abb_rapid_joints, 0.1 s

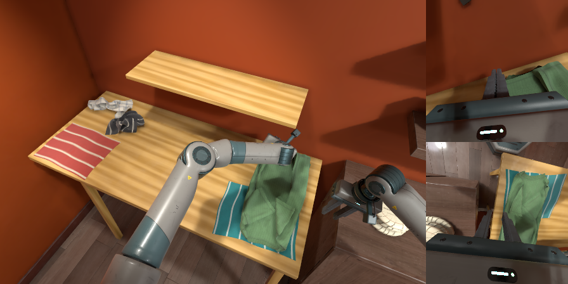R joints 94 43 -77 102 -82 93 -120, 622 -194 171, 8 20 -98, 0 98 20, 30. L joints 99 6 -117 62 51 -59 70, 934 65 115, 80 18 -57, 0 -95 -31, 2. Torso joints 590. Base. Camera 70 13 983, 62 26 -74, 41 -91 2
T_ROB_R: MoveAbsJ [94.0,43.0,-76.7,101.7,-82.5,92.5,-119.5], vmax, fine, tool0;
T_ROB_R: g_MoveTo 29.6;
T_ROB_L: MoveAbsJ [99.4,5.5,-117.2,62.4,51.2,-58.7,69.7], vmax, fine, tool0;
T_ROB_L: g_MoveTo 2.3;
Set_torso [590.2];
Set_base [0.0,0.0,0.0];

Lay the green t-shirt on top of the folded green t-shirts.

T_ROB_L: MoveAbsJ [97.9,-1.6,-119.2,54.1,54.3,-61.6,64.7], vmax, fine, tool0;
T_ROB_L: g_MoveTo 0.0;
